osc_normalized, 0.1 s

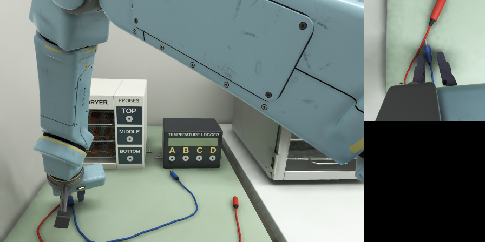R 539 424 20, 41 18 -89, 40 -92 0, 24. Camera -14 233 396, 94 -10 -32, -10 -99 4

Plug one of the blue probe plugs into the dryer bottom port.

[0.004, 0.000, -0.008, 0.000, 0.000, 0.000, 0.34]
